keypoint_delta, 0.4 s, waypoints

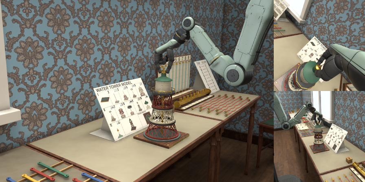R 139 219 1471, 0 100 0, -93 0 37, 8, tips 17 37 149, 24 73 150, 8 54 84, -14 50 75. Base. Camera 1348, 0 22 98, 100 -1 0

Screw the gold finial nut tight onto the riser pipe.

R500499500508501497494501503t502494500i498504500m500500499r500500500 B500500500
